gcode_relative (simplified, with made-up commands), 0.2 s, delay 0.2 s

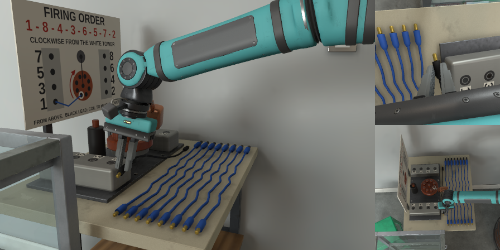R 759 -298 886, 20 7 -98, 97 -18 18, 12. Camera 571 387 1142, 5 -97 -22, -100 -5 0

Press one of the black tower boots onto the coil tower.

G91 G1 X0.5 Y-6.2 Z27.1 A-8.0 B-1.3 C1.8 S0.3
